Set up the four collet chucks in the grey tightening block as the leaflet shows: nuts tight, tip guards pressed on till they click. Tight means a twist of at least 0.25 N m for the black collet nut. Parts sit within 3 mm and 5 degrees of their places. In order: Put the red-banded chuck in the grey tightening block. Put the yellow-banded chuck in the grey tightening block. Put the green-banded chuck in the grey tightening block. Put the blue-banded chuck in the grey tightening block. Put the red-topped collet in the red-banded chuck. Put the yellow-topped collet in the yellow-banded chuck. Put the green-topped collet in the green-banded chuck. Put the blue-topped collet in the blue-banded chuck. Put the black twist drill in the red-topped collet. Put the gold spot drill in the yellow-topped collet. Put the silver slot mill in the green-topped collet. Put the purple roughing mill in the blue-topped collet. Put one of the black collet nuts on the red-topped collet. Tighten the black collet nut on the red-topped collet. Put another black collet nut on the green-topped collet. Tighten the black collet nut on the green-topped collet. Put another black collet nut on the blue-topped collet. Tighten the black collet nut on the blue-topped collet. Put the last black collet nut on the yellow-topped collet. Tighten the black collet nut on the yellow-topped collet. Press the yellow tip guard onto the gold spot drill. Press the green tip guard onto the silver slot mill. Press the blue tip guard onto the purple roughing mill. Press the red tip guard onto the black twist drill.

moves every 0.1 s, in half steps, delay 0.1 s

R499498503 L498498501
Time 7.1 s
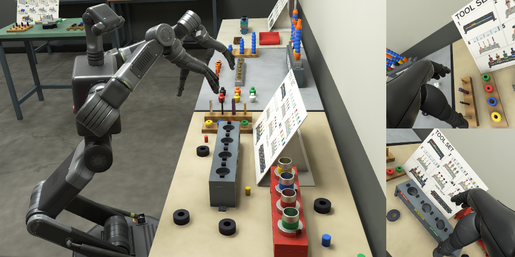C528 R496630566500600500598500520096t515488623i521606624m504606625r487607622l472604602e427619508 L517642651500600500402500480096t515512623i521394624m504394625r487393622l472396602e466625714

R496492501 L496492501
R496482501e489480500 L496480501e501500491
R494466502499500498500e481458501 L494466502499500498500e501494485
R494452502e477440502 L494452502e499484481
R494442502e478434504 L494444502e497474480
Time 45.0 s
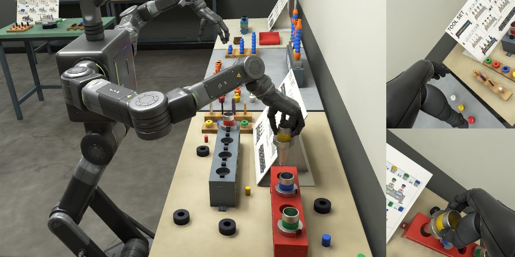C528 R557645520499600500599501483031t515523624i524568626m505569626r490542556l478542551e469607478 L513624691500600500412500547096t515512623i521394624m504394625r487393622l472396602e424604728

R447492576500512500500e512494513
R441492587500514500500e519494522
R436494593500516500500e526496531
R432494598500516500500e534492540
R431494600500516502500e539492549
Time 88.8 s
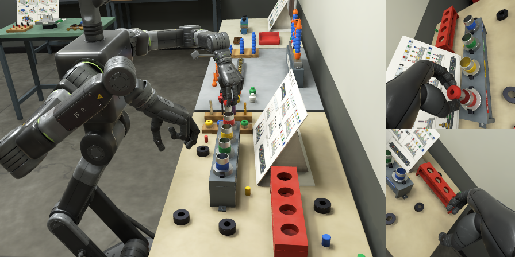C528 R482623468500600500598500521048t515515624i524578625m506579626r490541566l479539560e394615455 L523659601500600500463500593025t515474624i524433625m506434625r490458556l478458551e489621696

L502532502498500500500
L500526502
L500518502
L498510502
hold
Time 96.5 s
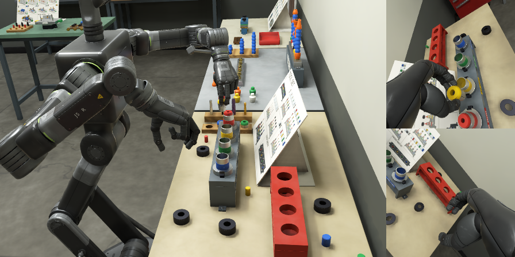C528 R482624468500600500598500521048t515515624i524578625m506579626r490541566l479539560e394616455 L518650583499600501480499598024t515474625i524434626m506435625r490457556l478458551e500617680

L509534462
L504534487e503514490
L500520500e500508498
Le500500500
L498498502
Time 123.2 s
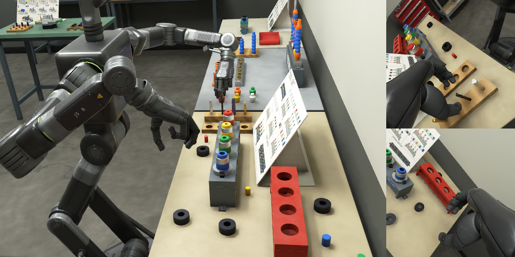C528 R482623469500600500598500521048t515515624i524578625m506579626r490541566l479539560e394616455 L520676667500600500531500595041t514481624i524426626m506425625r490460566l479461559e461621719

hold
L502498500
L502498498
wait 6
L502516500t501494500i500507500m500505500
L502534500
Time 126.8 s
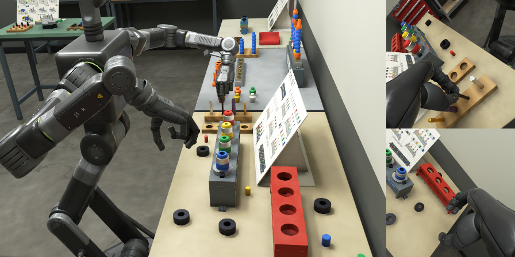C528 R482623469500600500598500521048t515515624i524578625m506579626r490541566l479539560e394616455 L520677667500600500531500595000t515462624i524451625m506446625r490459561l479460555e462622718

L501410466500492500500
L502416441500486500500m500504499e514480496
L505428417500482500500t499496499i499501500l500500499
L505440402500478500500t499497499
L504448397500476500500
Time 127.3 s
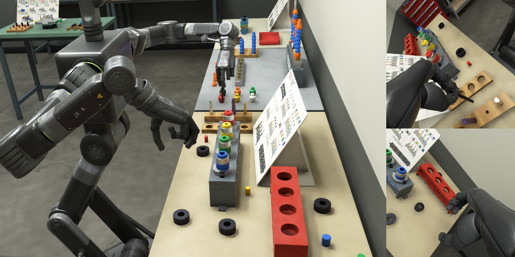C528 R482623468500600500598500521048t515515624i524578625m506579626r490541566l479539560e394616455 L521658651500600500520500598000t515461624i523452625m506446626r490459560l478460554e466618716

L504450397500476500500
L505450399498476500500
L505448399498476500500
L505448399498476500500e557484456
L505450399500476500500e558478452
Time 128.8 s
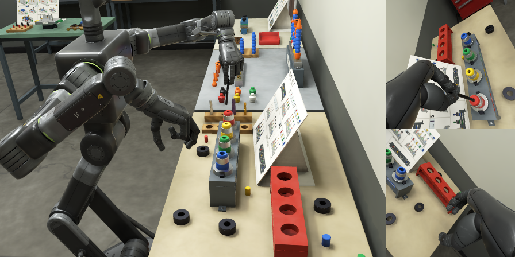C528 R482623468500600500598500521048t515515624i524578625m506579626r490541566l479539560e394616455 L523637601500600500480500598000t515461624i523453625m506447626r490458559l478460554e493612693

hold
hold
hold
L499498506
hold
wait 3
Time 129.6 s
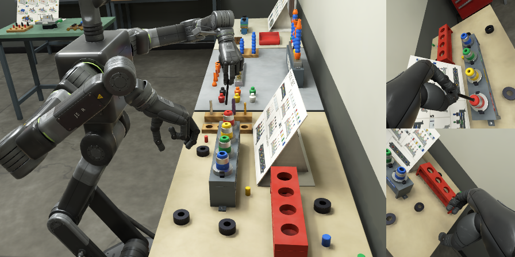C528 R482623468500600500598500521048t515515624i524578625m506579626r490541566l479539560e394616455 L523637601500600500480500598000t515461624i523453625m506447626r490458559l478460554e492612693

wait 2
L506510497
L511520494
L509528495
L506526499
L500520502
L498514502
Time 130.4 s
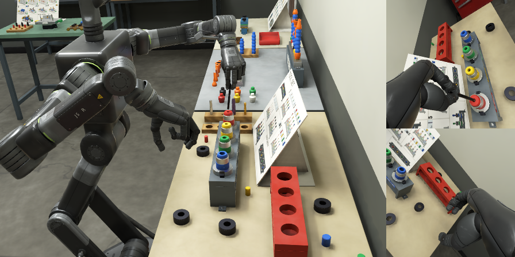C528 R482624468500600500598500521048t515515624i524578625m506579626r490541566l479539560e394616455 L525642600500600500480500598000t515461624i523453625m506447626r490458559l478460554e493615692

L498510502
L500510502
hold
L501502504
hold
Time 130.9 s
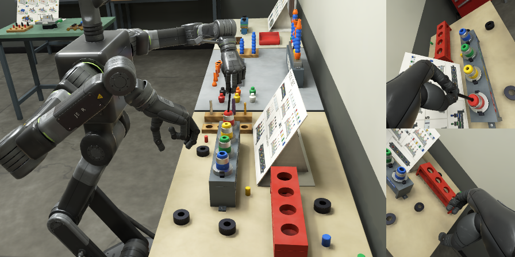C528 R482623468500600500598500521048t515515624i524578625m506579626r490541566l479539560e394616455 L525645600500600500480500598000t515461624i523453625m506447626r490458559l478460554e493616693

hold
hold
L495504505497500494500
L491510507493500491500
L487516510492500489500t500496499m500505497e478506529
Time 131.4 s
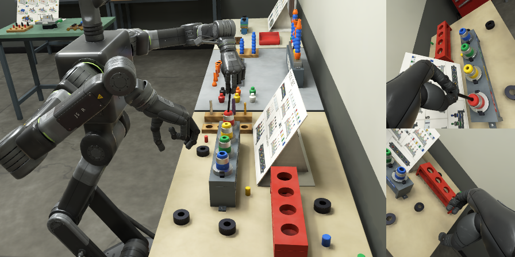C528 R482624468500600500598500521048t515515624i524578625m506579626r490541566l479539560e394616455 L524646600503600498480502598000t515461624i523453625m506447626r490458559l478460554e491617694

L489518510492500489500
L491526507495500493500
L495534505496500497500
L499532504498500498500
L500522502
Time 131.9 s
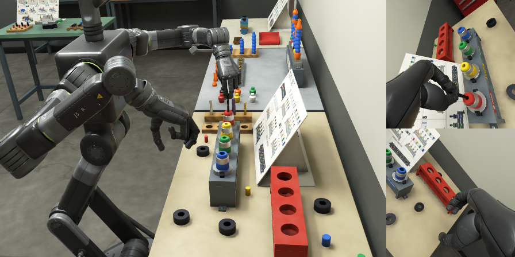C528 R482623468500600500598500521048t515515624i524578625m506579626r490541566l479539560e394616455 L522653601508599494480507598000t515461624i523453625m506447626r490458559l478460554e487620699

L500510502
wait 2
Lt499498499m500502499
Lt500499500m500500501
Lt500501500i500499500m500499500
Lt500502500i500498500m500498499
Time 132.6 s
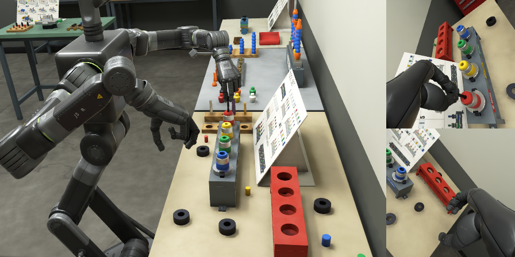C528 R482623468500600500598500521048t515515624i524578625m506579626r490541566l479539560e394616455 L522654601509599494480508598000t515462625i523453624m506446626r490458559l478460554e487621699

Lt500502500i500496501
Lt500502500m500497500
L500498502t500507499i501483501m500491500r500500502l500500502
Lt500512500i502474500m500485500r500500503l500501504
Lt500509500i502474498m500489500r499500503
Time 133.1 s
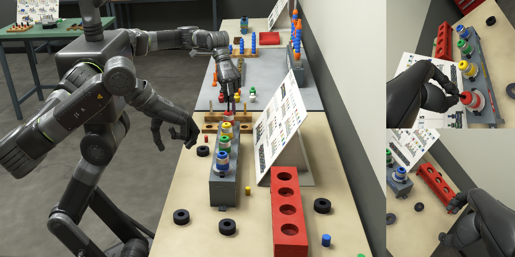C528 R482623468500600500598500521048t515515624i524578625m506579626r490541566l479539560e394616455 L522654601509599494480507598011t515468624i523446626m506439625r490458561l478460555e487621699

Li501489499m500495500r500500502
Li500500501m500501500r500500502l501500502
Li500504501m500501500r500500502
Li500503501
L500496502r500501501
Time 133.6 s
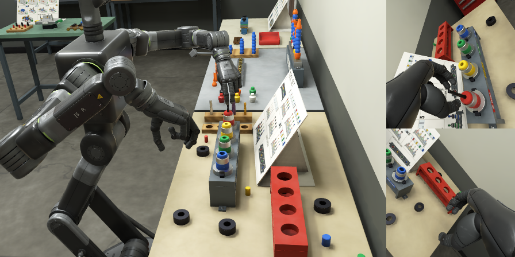C528 R482623468500600500598500521048t515515624i524578625m506579626r490541566l479539560e394616455 L522654601509599494480507598029t515475624i524431625m506431625r490458564l479461559e487621699

L500494502r500501501
L500492502
L499480504r500501501
L499458504
L501442510
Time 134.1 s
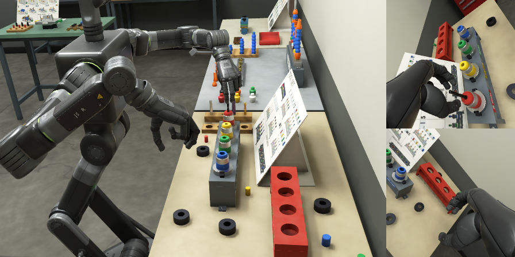C528 R482623468500600500598500521048t515515624i524578625m506579626r490541566l479539560e394616455 L522651601509599494480508598029t515475624i524432626m506431625r490460566l479461559e487619699

L507438521
L516460542502500502500
L523498566503500504500
L529534583
L533554597503500504500
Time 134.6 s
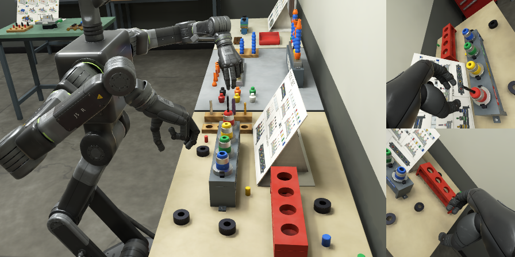C528 R482624468500600500598500521048t515515624i524578625m506579626r490541566l479539560e394616455 L526643610508600495480506598029t515475624i524432626m506431625r490460566l479461559e483617704

L535562598503500504500e453510541
L535562600503500506500
L535564600
L535564598503500504500
L535564598504500503500
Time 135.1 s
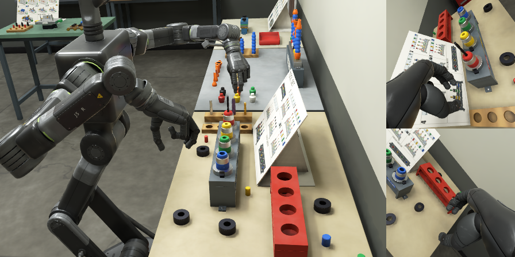C528 R482623468500600500598500521048t515515624i524578625m506579626r490541566l479539560e394615455 L535660637504600497480504598029t515475624i524432626m506431625r490460566l479461559e473620712

L535564600504500503500
L535562598503500504500
L535560594503500504500
L529556579503500504500
L519552554
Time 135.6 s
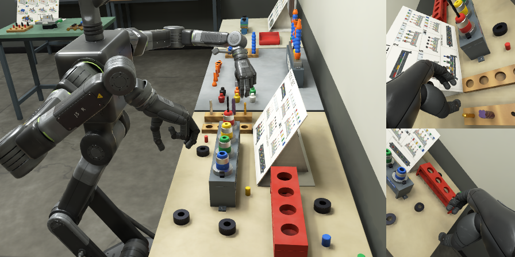C528 R482623468500600500598500521048t515515624i524578625m506579626r490541566l479539560e394615455 L543675658501600499480501598029t515475624i524432626m506431625r490460566l479461559e471624713

L510538529
L504518512502500500500
hold
hold
L500498500
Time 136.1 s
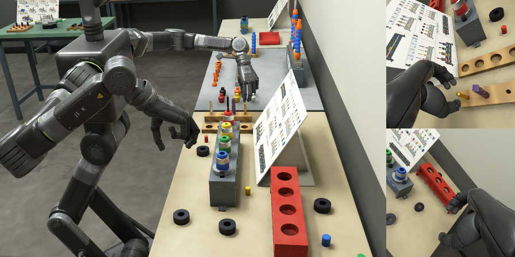C528 R482623468500600500598500521048t515515624i524578625m506579626r490541566l479539560e394615455 L545681664500600500480500598029t515475624i524432626m506431625r490460566l479461559e471626712

hold
hold
L502500498e504492499
hold
hold
hold
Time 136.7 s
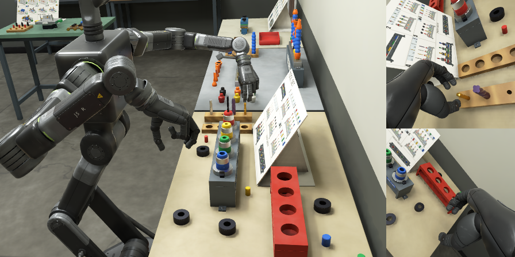C528 R482623468500600500598500521048t515515624i524578625m506579626r490541566l479539560e394615455 L545681663500600500480500598029t515475624i524432626m506431625r490460566l479461559e471625712

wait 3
L498514500t500495500i500506500m500505500
L498530500
L498540500t500495500i500506500m500505500
L500536502t500496500i500506500m500505500
L500524500t500496500i500506500m500505500
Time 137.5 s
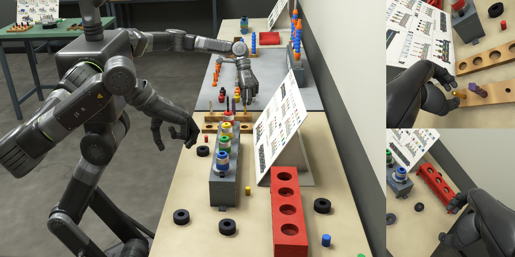C528 R482623468500600500598500521048t515515624i524578625m506579626r490541566l479539560e394615455 L545688664500600500480500598016t515469624i524439626m506438625r490460566l479461559e471627711

Lt500496500i500506500m500505500
Lt500495500i500506500m500505500
Lt500495500i500506500m500505500
Lt500495500m500505500
Lt499500500i499503499m500505500
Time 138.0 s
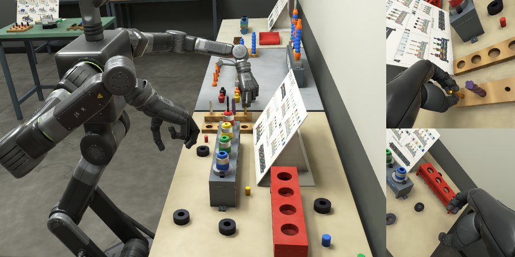C528 R482623468500600500598500521048t515515624i524578625m506579626r490541566l479539560e394615455 L545689663500600500480500598003t515464625i524447626m506445626r490460566l479461559e472628711

Lt500495498i499503498m500502498r500500499
Lt501490496i499504498m500502497r500500497l500500498
hold
Lm500504498r500500497l501500497
Lt500494498r500500497
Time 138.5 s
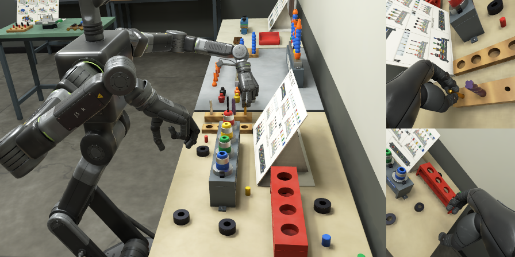C528 R482623468500600500598500521048t515515624i524578625m506579626r490541566l479539560e394615455 L545689663500600500480500598000t515461624i524449625m506444625r490460563l479461557e472628711

Lr500500497l501499498
Lr500500497l500500498
L500488502
L500470502r500499497l500500498
L500442500
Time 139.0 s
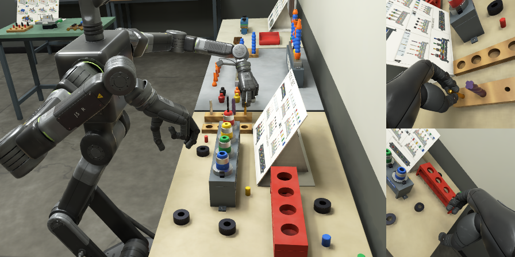C528 R482623468500600500598500521048t515515624i524578625m506579626r490541566l479539560e394615455 L545687664500600500480500598000t515462624i524449625m506445625r490460559l479461554e471627711

L499420496
L500404482r499499499l500499499
L501400462
L503412435
L507430412t501493498m499505498r500498499l500499499e535482477
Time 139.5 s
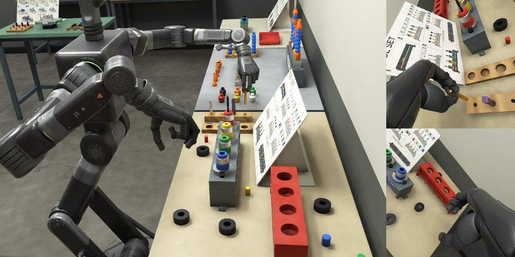C528 R482623469500600500598500521048t515515624i524578625m506579626r490541566l479539560e394615455 L545666657500600500480500598000t515462624i524449625m506445625r490459557l478459552e473622711

L504450397e544488468
L503462389e547492461
L499468387i498504499m500504499e549492457
L495470388
L485470389
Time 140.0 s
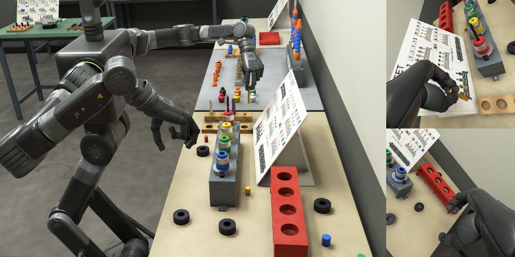C528 R482623468500600500598500521048t515515624i524578625m506579626r490541566l479539560e394616455 L545655627500600500480500598000t515462624i524449626m506446625r490457556l478458551e485619702

L475470388
L466470394
L458472397
L450470400e531484460
L443472405
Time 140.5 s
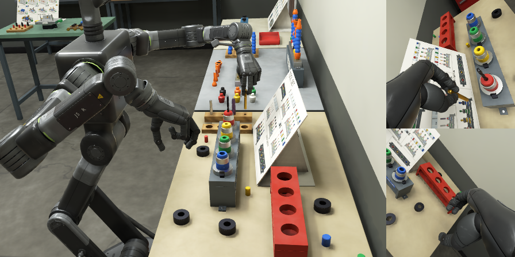C528 R482624468500600500598500521048t515515624i524578625m506579626r490541566l479539560e394616455 L537649603500600500480500598000t515462624i523449626m506446626r490457556l478458551e494617690

L439472407
L438472409
L443476419
L450480430
L465490448
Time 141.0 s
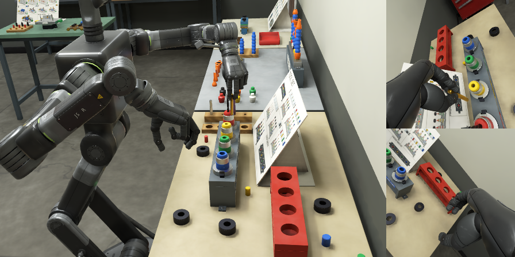C528 R482623468500600500598500521048t515515624i524578625m506579626r490541566l479539560e394616455 L523643581500600500480500598000t515462624i523449626m506446626r490457556l478458551e501614678

L476506469498500500500
L488512485
L494510497
hold
hold
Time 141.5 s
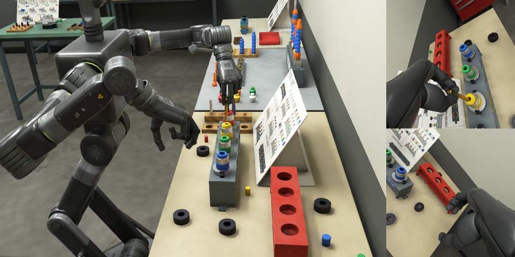C528 R482623468500600500598500521048t515515624i524578625m506579626r490541566l479539560e394616455 L519645576500600500480500598000t515462624i523449626m506446626r490457556l478458551e502614675

hold
hold
hold
hold
L499498504
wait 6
L500506498e501494496
L501514494
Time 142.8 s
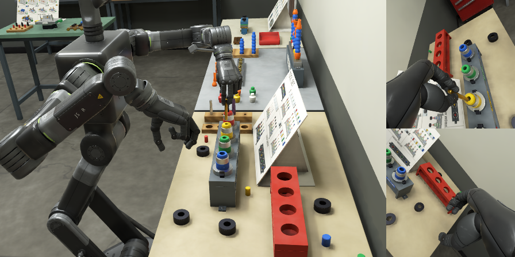C528 R482623468500600500598500521048t515515624i524578625m506579626r490541566l479539560e394616455 L519645576500600500480500598000t515462624i523449626m506446626r490457556l478458551e502614675

L501516494
L500514498
L498510502
L498510502
hold
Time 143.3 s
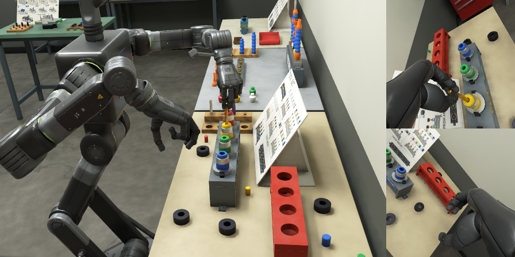C528 R482624468500600500598500521048t515515624i524578625m506579626r490541566l479539560e394615455 L519649575500600500480500598000t515462624i523449626m506446626r490457556l478458551e502616674

hold
hold
L499504506496500501500
L499512510492500499500
L500522514490500499500
